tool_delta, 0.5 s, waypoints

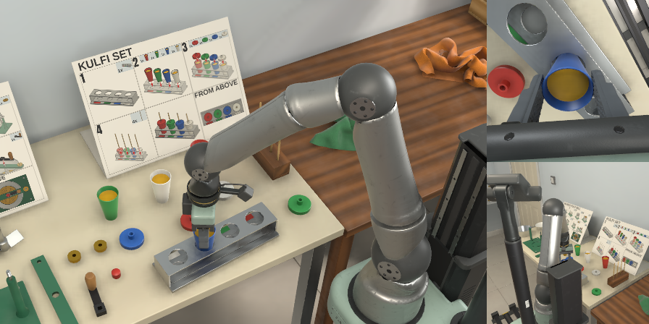R -41 1207 948, 0 100 0, -1 0 -100, 49. Base. Camera 1299, 3 72 69, 100 -4 0

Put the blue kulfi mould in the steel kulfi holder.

R500500511500500500490 B500500500
